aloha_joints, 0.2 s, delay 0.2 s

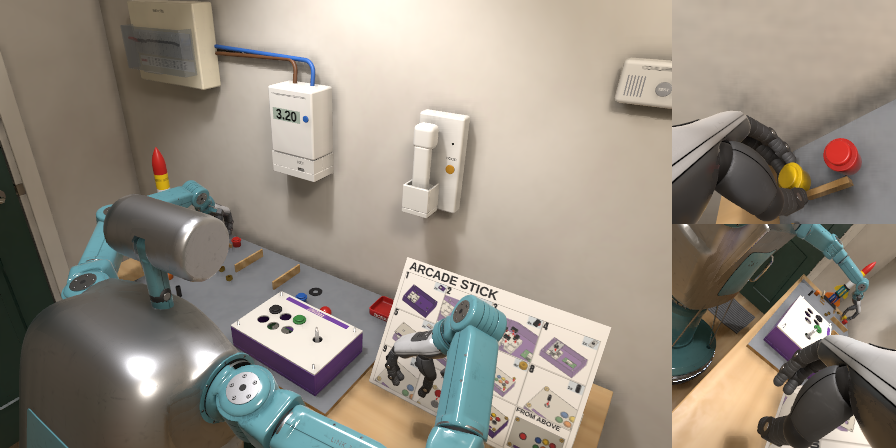R joints 124 93 -85 108 131 -96 -61, 381 -391 143, 0 0 -100, 6 100 0, 38, tips 16 20 124, 24 73 125, 7 73 125. L joints 116 53 -106 55 85 -51 24, 703 508 40, 0 0 -100, -95 -30 0, 27, tips 15 -26 124, 24 -68 125, 6 -68 125. Torso joints 151. Base. Camera -244 -684 842, 71 53 -46, 59 -81 -1
[2.018, 0.933, -1.853, 0.967, 1.487, -0.898, 0.414, 0.28, 0.015, -0.026, 0.124, 0.024, -0.068, 0.125, 0.006, -0.068, 0.125, 2.165, 1.617, -1.488, 1.884, 2.291, -1.671, -1.070, 0.39, 0.016, 0.020, 0.124, 0.024, 0.073, 0.125, 0.007, 0.073, 0.125, 0.151, 0.000, 0.000, 0.000]

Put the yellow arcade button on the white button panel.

[2.165, 1.034, -1.886, 1.261, 1.458, -0.980, 0.461, 0.12, 0.016, -0.038, 0.121, 0.023, -0.061, 0.123, 0.006, -0.061, 0.123, 2.167, 1.617, -1.487, 1.884, 2.292, -1.673, -1.069, 0.39, 0.016, 0.021, 0.124, 0.024, 0.072, 0.125, 0.007, 0.073, 0.125, 0.150, 0.000, 0.000, 0.000]
